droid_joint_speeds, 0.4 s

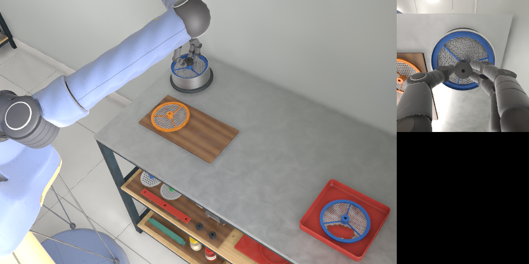R joints -66 135 51 95 -68 14 158, 810 -402 110, 1 0 -100, 93 -37 1, 31, tips 0 -29 177, 15 25 178, -15 25 178. Torso joints 661. Base. Camera -594 -1149 1458, 58 31 -75, 35 -93 -12

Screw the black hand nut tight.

[0.07, 0.04, -0.13, 0.00, 0.09, 0.07, -0.79, 0.75, 0.000, -0.032, 0.006, 0.000, 0.024, 0.004, 0.000, 0.027, 0.004, 0.000, 0.000, 0.000, 0.000]
